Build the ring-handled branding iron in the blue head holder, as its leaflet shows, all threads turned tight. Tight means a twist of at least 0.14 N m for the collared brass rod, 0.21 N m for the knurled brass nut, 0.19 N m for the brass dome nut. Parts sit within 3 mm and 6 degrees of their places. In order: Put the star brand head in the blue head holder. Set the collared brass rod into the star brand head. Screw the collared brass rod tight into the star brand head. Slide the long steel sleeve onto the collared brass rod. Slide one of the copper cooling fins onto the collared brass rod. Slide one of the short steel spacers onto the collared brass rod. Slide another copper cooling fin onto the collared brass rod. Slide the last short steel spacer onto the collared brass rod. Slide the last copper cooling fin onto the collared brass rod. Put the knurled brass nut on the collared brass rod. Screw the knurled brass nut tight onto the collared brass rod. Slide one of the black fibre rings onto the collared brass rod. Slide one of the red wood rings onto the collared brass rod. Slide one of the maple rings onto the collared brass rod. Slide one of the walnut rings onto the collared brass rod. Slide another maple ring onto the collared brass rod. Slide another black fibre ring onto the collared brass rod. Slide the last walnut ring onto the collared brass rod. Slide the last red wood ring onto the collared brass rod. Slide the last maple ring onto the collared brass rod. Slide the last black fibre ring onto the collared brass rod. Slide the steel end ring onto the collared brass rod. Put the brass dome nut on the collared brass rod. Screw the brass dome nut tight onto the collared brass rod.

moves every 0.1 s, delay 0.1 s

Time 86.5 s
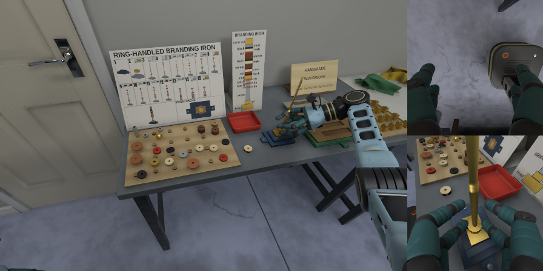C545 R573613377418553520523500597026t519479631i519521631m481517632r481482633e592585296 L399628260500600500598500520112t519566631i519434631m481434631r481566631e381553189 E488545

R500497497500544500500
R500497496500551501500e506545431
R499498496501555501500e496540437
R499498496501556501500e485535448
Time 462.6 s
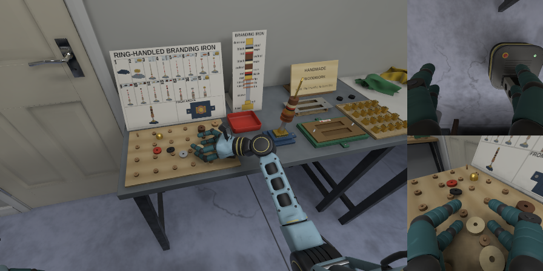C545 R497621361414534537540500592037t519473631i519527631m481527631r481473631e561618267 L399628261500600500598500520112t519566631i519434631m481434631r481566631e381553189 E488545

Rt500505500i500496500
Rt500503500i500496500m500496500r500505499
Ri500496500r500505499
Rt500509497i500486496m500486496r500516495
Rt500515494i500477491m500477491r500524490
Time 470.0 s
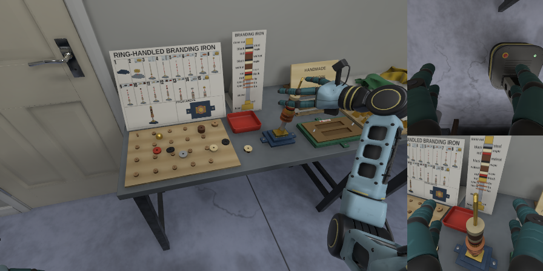C545 R574577377451534580585499553112t519435631i519564631m481565632r481436632e581608279 L399628260500600500598500520112t519566631i519434631m481434631r481566631e381553189 E488545

R501499498t500505500i500494500m500495500r500505500
R506498490t500512500i500488500m500488500r500512500
R511497481t500511500i500488500
R511498470t500511499i500489499m500490499r500511499
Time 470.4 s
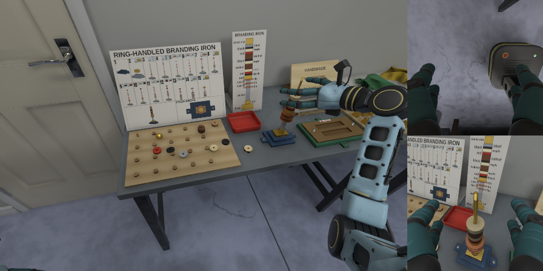C545 R575577375451534580585499553098t519443632i519558632m481558632r481442632e581608278 L399628260500600500598500520112t519566631i519434631m481434631r481566631e381553189 E488545

R504500465499499499500t500511500i500489500m500490500r500511500
R485505468497499498500t500511495i500489495m500489498r500511496
R463510474495498497500t500512488i500488489m500489492r500512489e487512485
R448514481494497497500t500516483i500483483m500487487r500515484
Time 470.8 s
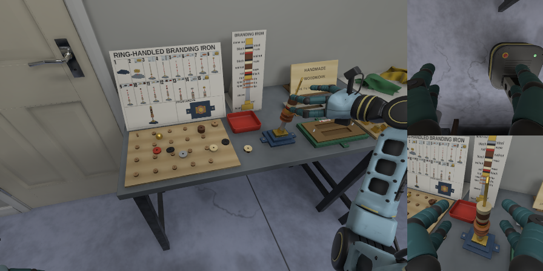C545 R574577365451536579585498553071t519457629i519544629m481546631r481456630e581612273 L399628261500600500598500520112t519566631i519434631m481434631r481566631e381553189 E488545

R441517485494497497500t500514485i500485484m500484483r500515484
R441519491495497497500t500510489i500489488m500487486r500512488
R441521498495497497500t500503496i500493492m500491489r500509491
R443523507495497498500t500502498i500498497m500497496r500503497
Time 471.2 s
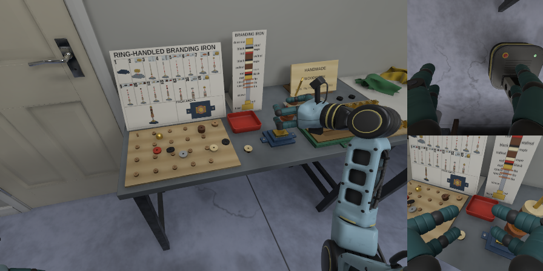C545 R554584361451543576583498555038t519473611i519527612m481529614r481472613e575615268 L399628261500600500598500520112t519566631i519434631m481434631r481566631e381553189 E488545

R445525514496497498500t500502499i500498498m500498498r500502498
R447526519496497498500i500498499m500498499
R448527522496497498500t500505497i500492496m500491496r500508496
R452531522496497498500t500501499i500497499m500497499r500502499
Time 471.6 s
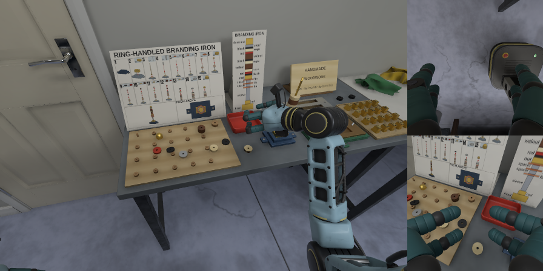C545 R535593366450549571582499558033t519476610i519524609m481525610r481475610e569617270 L399628261500600500598500520112t519566631i519434631m481434631r481566631e381553189 E488545

R457536519496498498500i500501500m500500499r500499500
R468542514r500497501
R478545509499499499500m500502500
R489542505
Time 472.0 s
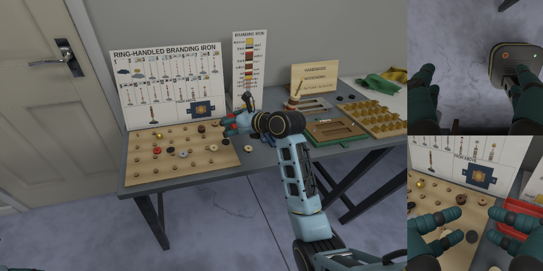C545 R521605372449553568580500560031t519476609i519523608m481523609r481477609e563616272 L399628260500600500598500520112t519566631i519434631m481434631r481566631e381553189 E488545

R496533502
R500521500
hold
hold
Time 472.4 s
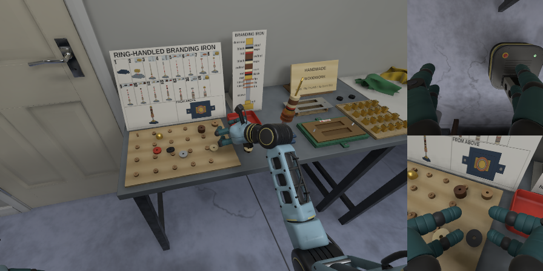C545 R519616373449553568580500560031t519476609i519524609m481524609r481476609e562618268 L399628260500600500598500520112t519566631i519434631m481434631r481566631e381553189 E488545

hold
hold
R500507499
R500514498
R500519497
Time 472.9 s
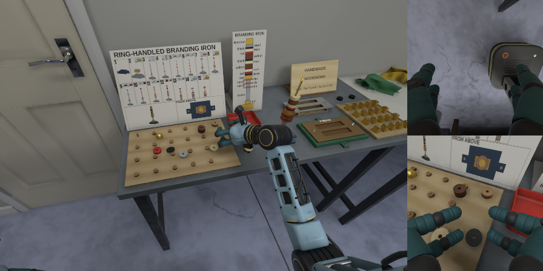C545 R519617373449553568580500560031t519476609i519524609m481524609r481476609e562618268 L399628260500600500598500520112t519566631i519434631m481434631r481566631e381553189 E488545

R500518498
R501513499
hold
hold
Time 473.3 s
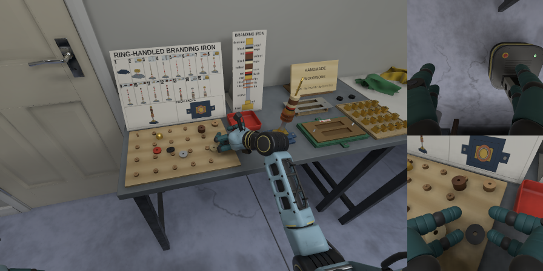C545 R519623373449553568580500560031t519476609i519524609m481524609r481476609e562619265 L399628261500600500598500520112t519566631i519434631m481434631r481566631e381553189 E488545

hold
hold
R500499499t500505500i500495500m500495500r500505500
hold
Rt500505500m500495500r500505500
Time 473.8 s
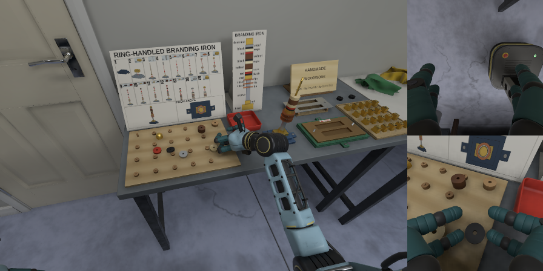C545 R519623373449553568580500560027t519479609i519522609m481522609r481478609e562619265 L399628261500600500598500520112t519566631i519434631m481434631r481566631e381553189 E488545

Rt500505500i500495500m500495500r500505500
Rm500495500r500505500
Rt500501500i500499500m500499500r500501500
Rt500502498i500496498m500495497r500505497
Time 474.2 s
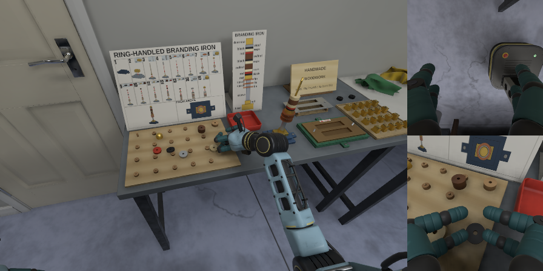C545 R519623373449553568580500560016t519484609i519517609m481517609r481483609e561619265 L399628261500600500598500520112t519566631i519434631m481434631r481566631e381553189 E488545

Rt500502498
R501496500t500503498i500495497m500493496r500507496
R501490499t500503499i500496498
R501484499i500497498m500492495r500508495
R501482499i500497499m500491495r500509495
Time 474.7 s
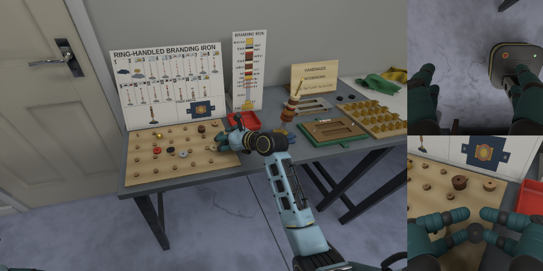C545 R519623373449553568580500560010t519487607i519513606m481517609r481483609e561619265 L399628261500600500598500520112t519566631i519434631m481434631r481566631e381553189 E488545

R501486499t500497503i500503504m500497500r500502500
R501491499i500504504r500503500
hold
Rm500496499r500504499
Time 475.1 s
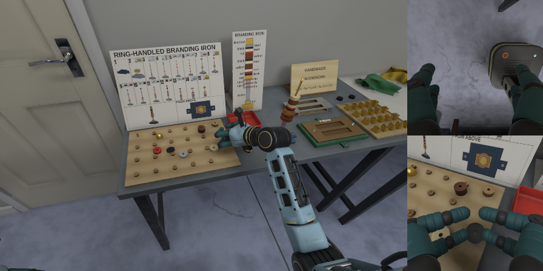C545 R519617373449553568580500560011t519486609i519513608m481517610r481483610e561618267 L399628261500600500598500520112t519566631i519434631m481434631r481566631e381553189 E488545

Rr500504498
Rm500495498
R501498500r500505497
R501489500m500495497
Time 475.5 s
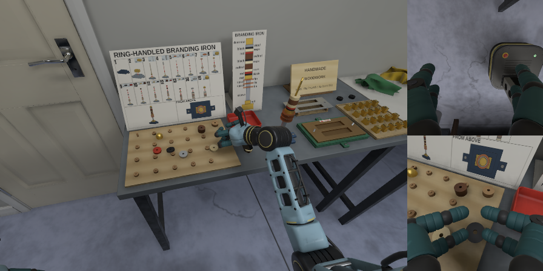C545 R519617373449553568580500560013t519485609i519515609m481517611r481483611e561618267 L399628260500600500598500520112t519566631i519434631m481434631r481566631e381553189 E488545

R502477500r500506497
R505462500m500494496r500506496
R510450500500501500500
R519446502499502500500r500507496
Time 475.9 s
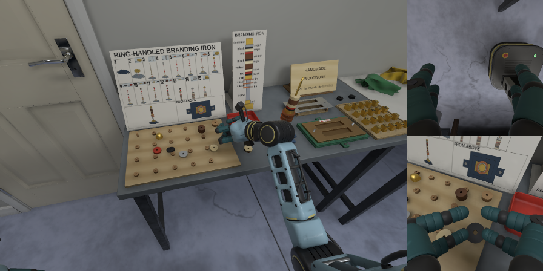C545 R519611373449553568580500560013t519485609i519515609m481517611r481483611e561617270 L399628260500600500598500520112t519566631i519434631m481434631r481566631e381553189 E488545

R529445503499502500500m500493495r500507495
R535447505498503499500
R539448505
R540449505498503499500m500492494r500508495
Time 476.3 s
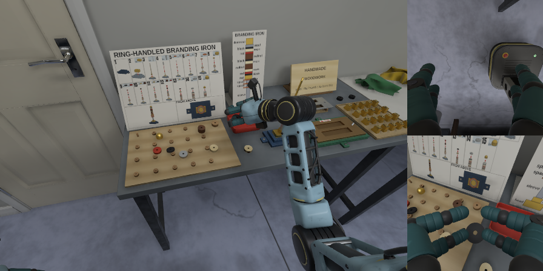C545 R527592374451554568581500558013t519485609i519515609m481517610r481483610e564613280 L399628260500600500598500520112t519566631i519434631m481434631r481566631e381553189 E488545

R540449505
R540449505499503500500r500508494
R540449505499503499500m500491494r500509494
R540450505498503499500
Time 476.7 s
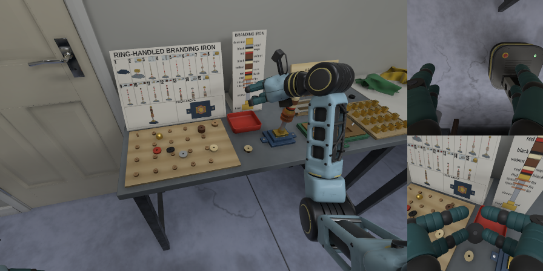C545 R541575376453556569583501556013t519485609i519515609m481517610r481483610e569604291 L399628260500600500598500520112t519566631i519434631m481434631r481566631e381553189 E488545

R540452505498503499500m500491493r500509493
R541461505r500510493
R541472505m500490493e523474511
R540484505500501500500e528482501
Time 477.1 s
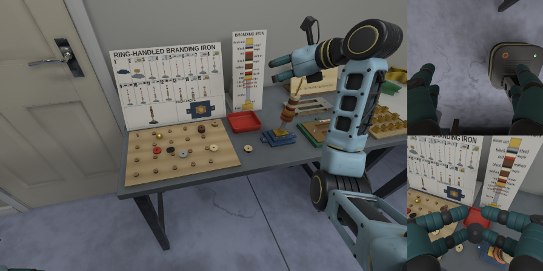C545 R552561378456557569585501553013t519485609i519515609m481517610r481483610e574592300 L399628260500600500598500520112t519566631i519434631m481434631r481566631e381553189 E488545

R537494504e526489496
R533501503m500489493r500511493
R527506503m500489492r500511492
R518509502m500488492
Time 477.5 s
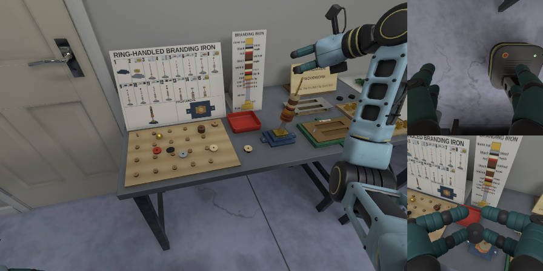C545 R565556379456558569585501553013t519485609i519515609m481517610r481483610e583587300 L399628260500600500598500520112t519566631i519434631m481434631r481566631e381553189 E488545

R510511501r500512492
R504509499
Rr500512491
Rm500487492r500513491
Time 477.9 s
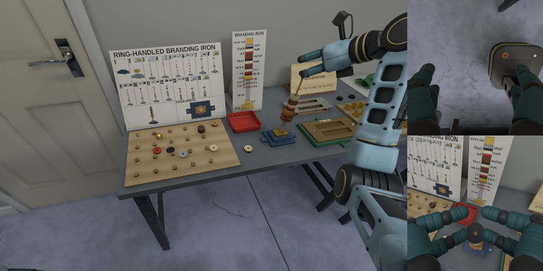C545 R571559380456558569585501553013t519485609i519515609m481517610r481483610e584588298 L399628260500600500598500520112t519566631i519434631m481434631r481566631e381553189 E488545

Rm500487491
hold
Rm500486491r500513490
Rr500514490
R500501500m500486490
R500503500m500485490
R500505499r500514489
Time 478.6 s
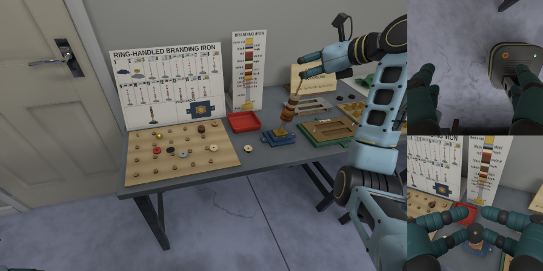C545 R572560380456558569585501553013t519485609i519515609m481517610r481483610e584589298 L399628260500600500598500520112t519566631i519434631m481434631r481566631e381553189 E488545

R501505499r500515489
Rm500484489
hold
Rr500516488
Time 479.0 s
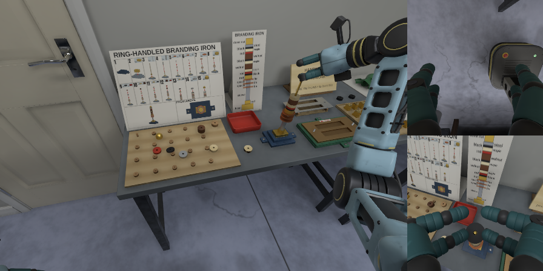C545 R572561380456558569585501553013t519485609i519515609m481517610r481483610e584590297 L399628260500600500598500520112t519566631i519434631m481434631r481566631e381553189 E488545

hold
Rm500483488
R500501499r500516487
R500509499
R500518499m500483487r500517487
R500527499m500482487
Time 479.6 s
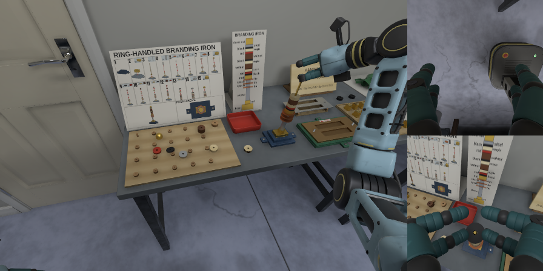C545 R572562380457558569585501553013t519485609i519515609m481517610r481483610e584590297 L399628260500600500598500520112t519566631i519434631m481434631r481566631e381553189 E488545

R500532499
R500531499m500482486r500518486
R500525499
R500515499
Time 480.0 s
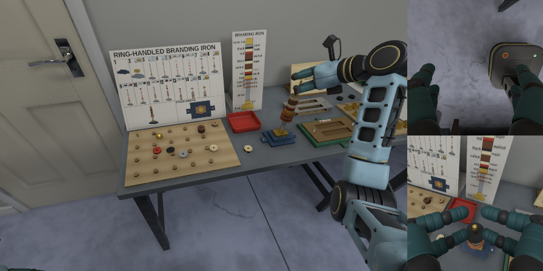C545 R571572380456558569585501553013t519485609i519515609m481517610r481483610e583597292 L399628260500600500598500520112t519566631i519434631m481434631r481566631e381553189 E488545

R501507499m500481485r500518485
hold
Rr500519485
hold
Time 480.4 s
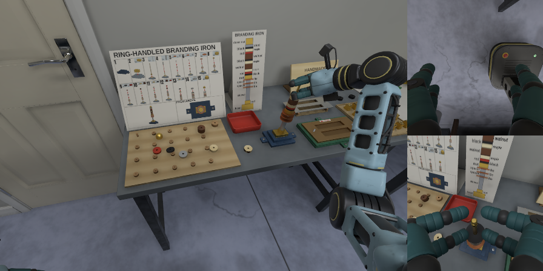C545 R572576380457558569585501553013t519485609i519515609m481517610r481483610e583599290 L399628260500600500598500520112t519566631i519434631m481434631r481566631e381553189 E488545

Rm500480484r500519484
Rt500498503i500502503m500500502r500500502
Rt500488513i500512513m500510512r500490512
Rt500471521i500531522m500529521r500471521
